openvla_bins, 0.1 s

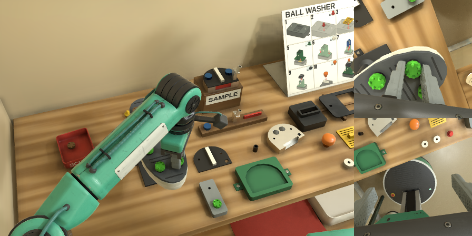R 466 -125 864, 0 69 72, 99 -9 9, 110. L 3 98 907, 0 69 72, -29 69 -66, 23. Base. Camera 934, 0 -69 -72

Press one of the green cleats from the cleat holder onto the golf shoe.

128 128 128 128 128 128 255 128 128 128 128 157 159 0 128 128 128
